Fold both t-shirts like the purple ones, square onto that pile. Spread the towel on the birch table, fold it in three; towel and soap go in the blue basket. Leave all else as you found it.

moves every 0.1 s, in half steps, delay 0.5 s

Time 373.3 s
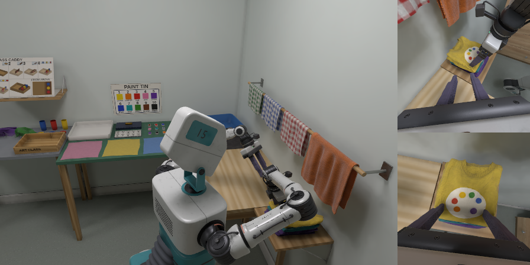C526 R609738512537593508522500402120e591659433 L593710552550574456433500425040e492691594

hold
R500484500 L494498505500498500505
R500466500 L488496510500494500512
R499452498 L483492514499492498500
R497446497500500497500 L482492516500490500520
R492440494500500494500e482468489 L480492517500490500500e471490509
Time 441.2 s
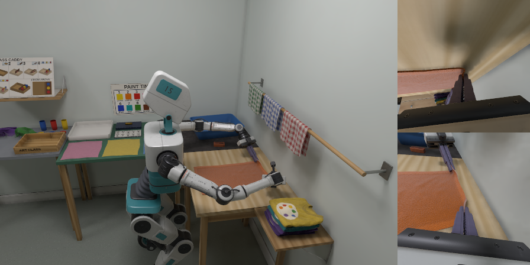C526 R616752597516562577598496483003e535718519 L606752653542561433586496550004e503710707

R510500499 L510500505
R509498498 L508498503
R513498497499502498500 L509498508502498499500
R518496493499504496500 L514496514503496497500
R521492490496504495500 L517494517506496498500
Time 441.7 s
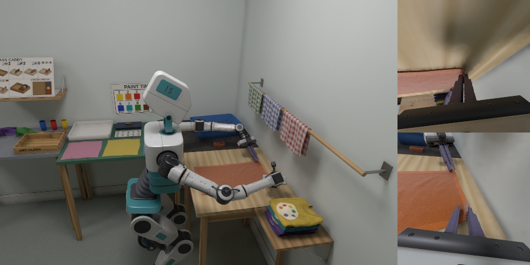C526 R617752596516562577598496483022e536718520 L607752653542561433586496550014e504710706

R521490487495506497503 L514490517506494498503
R515486490495506497500 L510486515506494500500
R509484489494508500506 L505484515504492502506
R507480489494510502500 L502480512505490503500
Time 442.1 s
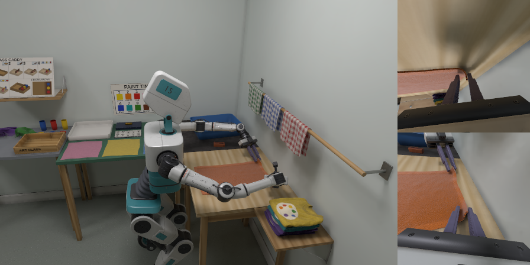C526 R620752596516561577598496483024e537716523 L609752654542561433586496551025e505710704

R507478489491510502504 L500476513507488505510
R502472490493512504500 L498472510505488506500
R498470491494514505504 L495472507504488507504
R494470492494514505500 L491470505504486507500e495466515
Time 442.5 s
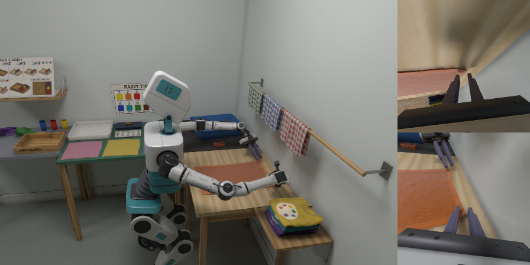C526 R624750594521563575598493479024e538714523 L612750658545563437584493554025e506707704

R491470492494512505504 L487468503505486506504
R486470493494512505500 L484468503505488506500
R484472493494512505503 L483472501504490507503
R482474494495510504500 L483476499502490506500
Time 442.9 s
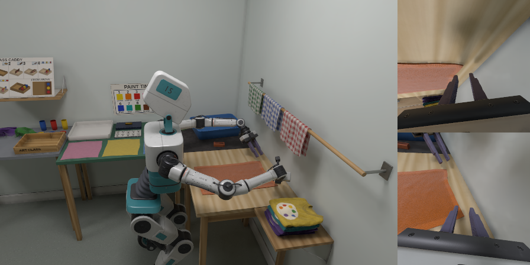C526 R625745591525568569596494471034e538711520 L612745660548567444579493560035e505703706

R485480495497508503500 L485480497501492504500
R492490497 L490490498
R497498500498500501500 L498496501501498502500
hold
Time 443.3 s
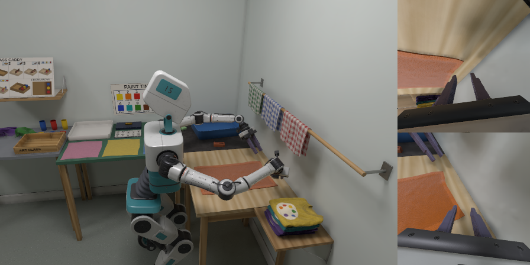C526 R623738590529572563592496462042e537708516 L610738661550572452573495568043e503696710

hold
R505504503 L503506497498500501500
R509510508501502502500 L510512494
R515518511501502504500 L516520494498498504500
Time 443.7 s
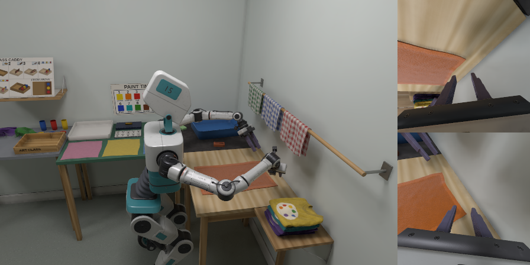C526 R620734589532574559590496456045e536706512 L607733661550574455569496572046e501693712

R517524514501502504500 L519522494
R517526514501504504500 L520526493498496504500
R516530513501504504500 L520530493497496505500
R516534510501504504500 L516534494497496505500
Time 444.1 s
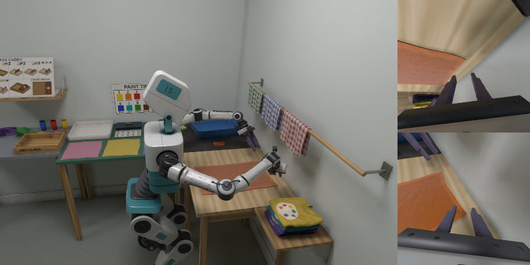C526 R620734589531574559590496457045e536706513 L607734661550574456569497573046e501693712

R513536510501506504500 L513534497498496504500
R506534508501504504500 L509534498498496504500
R504532502501504504500 L504534499498496504500
R503532500 L502532499
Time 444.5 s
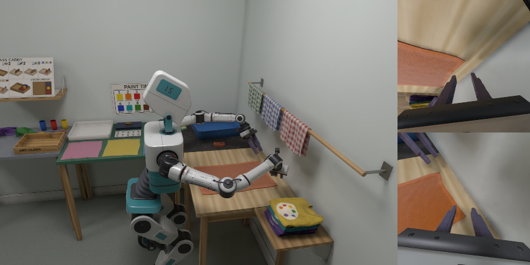C526 R624739592530575559589500455045e538706519 L611739660549575456568500574046e505695707

R500530500 L500528500
R500524500 L500524500
R500518500 L500518500
R500516500 L500516500
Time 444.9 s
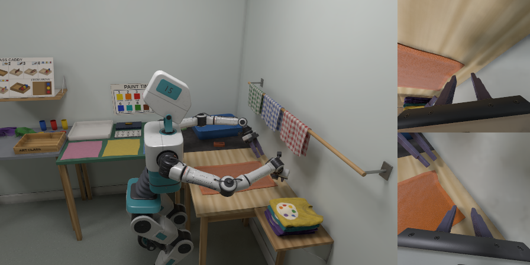C526 R626746594529575559588504452045e539708523 L614746659547576455565504575046e508698702

R500514500 L500512500
L500506500
hold
R500506500500500500503 L501504502
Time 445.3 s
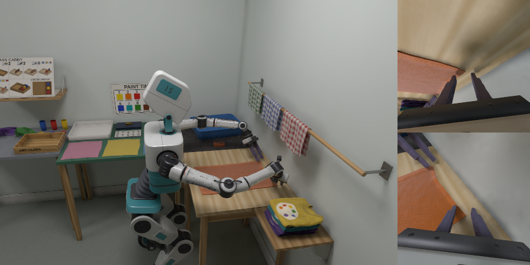C526 R627752594529575559587505451045e539711524 L614753659547576455565505576046e508701702

hold
R500504500498500501503
hold
hold
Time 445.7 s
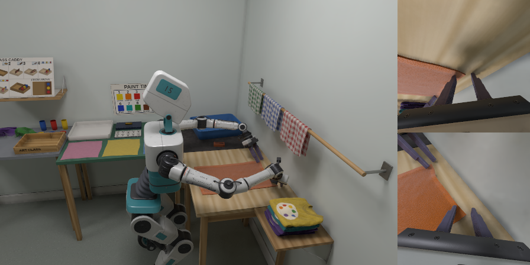C526 R626755594529575559587505451045e538712524 L614755659547576455565505576045e508703702

hold
R500504500500500500493 L500502500500500500496
L500504500
hold
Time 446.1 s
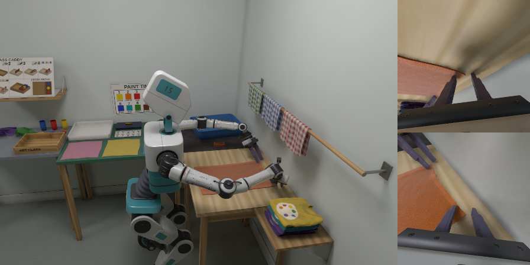C526 R627755594529575559587505451048e539712524 L614755659547576455565505576046e508703702

hold
L501504502
hold
R499506498498500501494 L500504500501500502493
R496506501 L499504498
R496504501498498501492 L497504497500500500494
R494504502 L496504495498502501500
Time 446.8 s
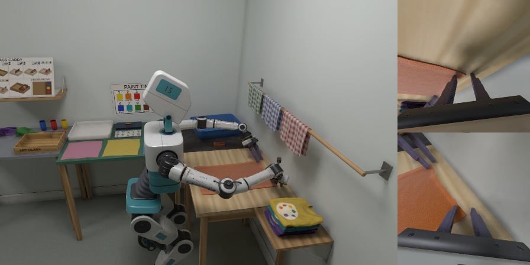C526 R626755594529575560587505451041e539712524 L614755658547576455565505576042e508703702

R496506501500498500495 L496506495500502503493
R494506502 L495506494
R494508502500500503493 L496506495500500500494e501494504
R494508502 L495506494
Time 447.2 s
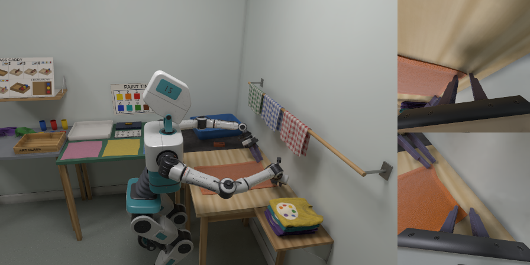C526 R626755594529575559587506451035e538712524 L614755658546576455565506576035e508703702

R494506502498500501495 L496506495501500502495
R491506502 L495506494
R494508502498500501497 L495506494501502502496
R493506504 L493506495
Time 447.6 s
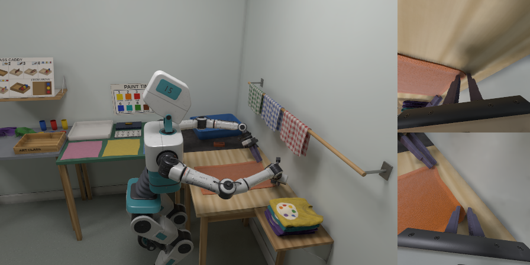C526 R625754595528575560588506452022e538712523 L613755657546576454565506576022e508703702

R494506502 L495506497500500500495
R494506502498498501495 L495506497
L496506495
hold
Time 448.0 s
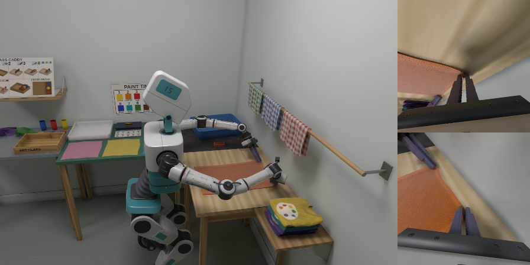C526 R624754596528575560588506452010e538713522 L612755656546576454565507576011e508702703

R497506500
hold
hold
hold
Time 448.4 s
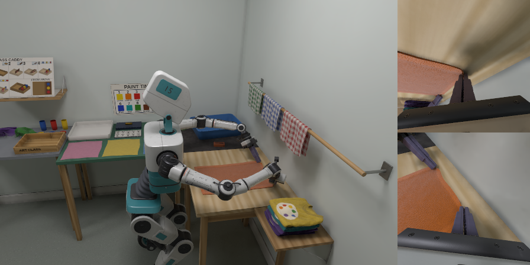C526 R623754596527575560588507452004e538713522 L611755655546576454565506575003e507702704

R494492500497496497500 L495492497503506500500
R490480498495490494500 L490478495506510498500
R487470498496488493500 L489468496506512495500
R483466499496486493500 L486466496506514495500
R482466497495484491500 L482468494508516494500
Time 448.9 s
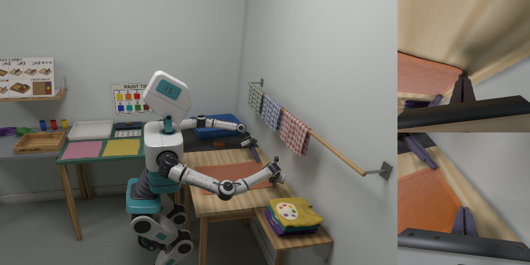C526 R622754597527575561588507453004e538713522 L611755655546576454565506575003e507702704

R478466495495484491500 L476468494508516494500
R473466496495484491500 L474464494506516492500
R469466495495482491500 L471464493506518492500
R465468493495482491500 L467468492508520494500
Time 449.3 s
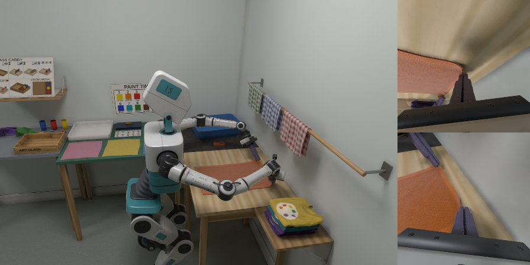C526 R620750596526575560591502459004e538712520 L609750654544576453571502571003e506700705

R461468491495480491500 L463468490509520492500
R457470492494480490500 L457470489509520492500
R453472491495480488500 L453472488509520492500e474482525
R448476489495480488500 L450476487509520492500
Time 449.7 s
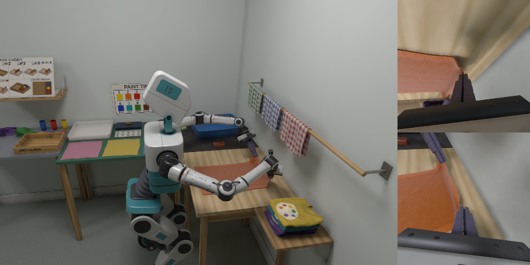C526 R615742595524576560595494470003e537709516 L604742653543577452579494561003e504697709

R447478487494478490500 L447478487509522492500
R443482488494478490500 L444482487509522492500
R441486490494478490500 L441486487509520492500
R441494487495480491500 L441492487508520494500
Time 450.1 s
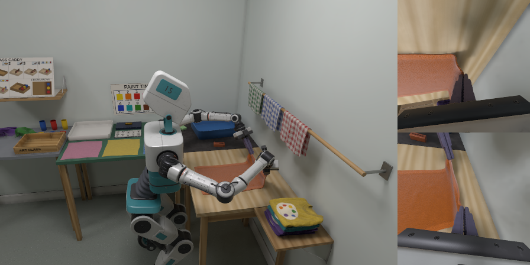C526 R606735594522577560598485484003e535707510 L595736651541577451586485548003e500694713

R440498485495480494500 L441498487506522495500
R440502485495480494500 L441504487506520495500
R441506487495482494500 L441506487507518496500e473494518
R444512487496482495500 L444512487506518498500
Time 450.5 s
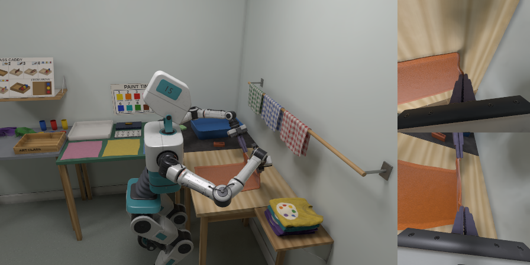C526 R593731591519578560597476500003e531707503 L583731648539578451591476533003e494692719

R446516489496482495500 L447516487506518498500
R448518489496482495500 L450520490506518498500
R451524489496482495500 L453524491505518496500
R457528489496482495500 L457526489505516496500
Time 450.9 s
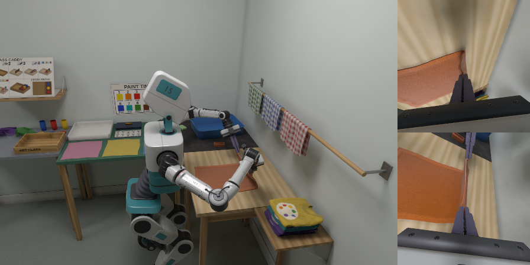C526 R580730588516579560594470515003e526707496 L570731645535579449593470518003e488692724

R460530490496484495500e476496478 L461528491506516498500
R464530489496484495500e479500484 L465530493506516498500
R469530492496484495500e483504486 L469532495505514496500
R474534494496486495500e485506489 L472534495505514496500
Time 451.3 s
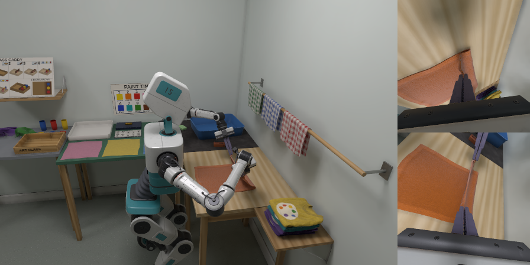C526 R568734586511580559590466528003e521709490 L558734642531580448594467505003e483692727

R476532494496486495500 L475532495506514498500
R480530496496488495500 L480530496504514499500
R483530496497488497500 L485530497503512497500
R486528496497488497500 L487528498503510497500
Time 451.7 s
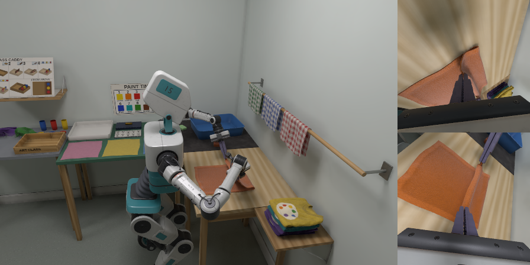C526 R560741584507581558584464540003e516709485 L550741641527581448593464492003e480693729

R490524498499490496500 L490524498503510497500
R496514498 L494514500
hold
hold
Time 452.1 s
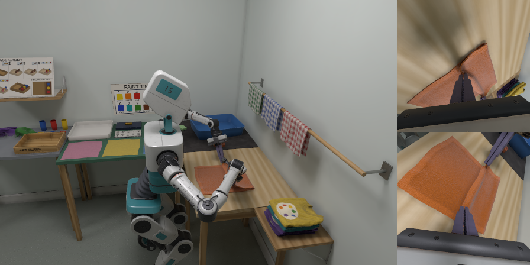C526 R555748583504582557579462549003e513711483 L545748639524582448591462482003e478696730

R500500500
hold
R499500498 L498500501
R496500495 L494500502
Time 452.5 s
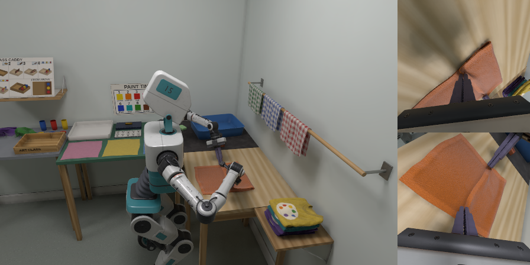C526 R553752582503582556575461553003e512712482 L543752639522582448589461476003e477698730

R495500494500500500510 L493500504500500500510
R495500494500500500509 L493502504
R494502492498498501515 L491502505501502502516
R492502491495496504500 L488502505504504505500
R491502487492496506500 L487500506504506507500
R488502486494494508500 L485502507503506510500
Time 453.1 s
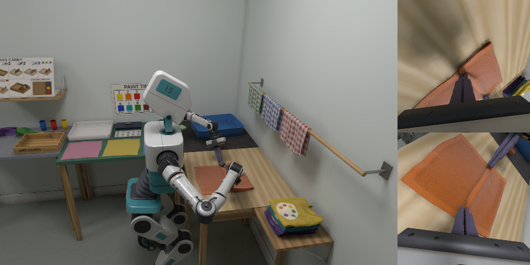C526 R553752581503582556575461553003e511712482 L542752640522582448589461477003e477698730

R486500483492492509500 L479502510505508512500
R483500480489490512500 L477500509505510515500
R483494480489490512500 L477492509506508516500
R483484480489490512500 L477484509506508516500
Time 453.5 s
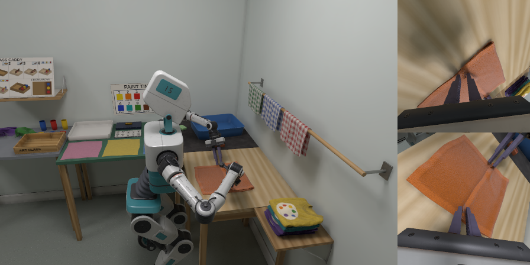C526 R551752580500584555575464555012e511711481 L540752641519584449590464474019e476698731

R483478483489492512506 L477478509506510513505
R479478491491492511500 L477478504505510512500
R475478495492490509504 L476478497505510512510
R472480498492490509500 L472480495505510512500
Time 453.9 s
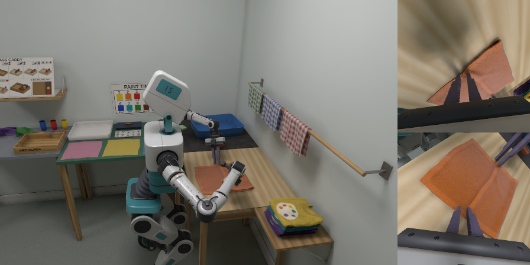C526 R548752576490587549574474562018e512711482 L536752643508587451591473468019e477697730

R467482499492490509505 L468482496505510512505
R463484497492490509500 L465484496503510513500
R461486497491488511505 L461488494505510515505
R456492498491488511500 L458492494505512515500
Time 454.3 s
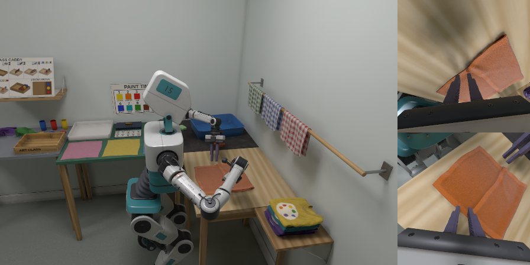C526 R544748573480589541571484568028e516709485 L530747644496589454591484461029e480695729

R456498501494492508503 L457498492503510510500
R454502502498496504500 L457502489500504503500
R454506502501498502500 L456506488497502500505
R454510505504498499500 L456510485496500498500
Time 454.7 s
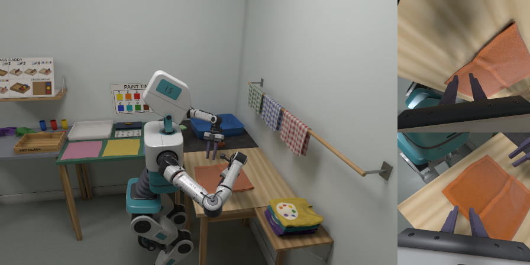C526 R536744572471590534567493574038e519708488 L523744643484589458588494454039e483693727

R454514505504500499504 L454514484497500497500
R454516505504500499500 L454518484497500497500
R456520504 L457520484497502500504
R459520504503498500500 L460520484497502500500e487500509
